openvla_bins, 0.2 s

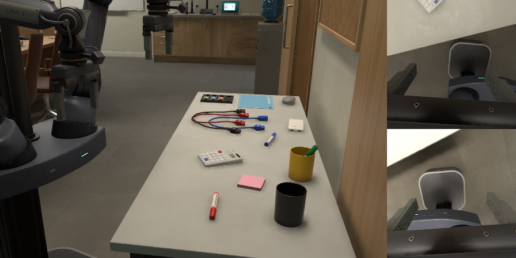R -300 -51 1014, -1 94 34, -47 30 -83, 110. L -113 -249 1270, -1 94 34, -47 30 -83, 110. Base. Camera 603, 0 -94 -35

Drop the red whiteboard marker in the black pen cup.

128 129 128 128 128 128 255 128 128 128 128 128 128 255 143 120 113
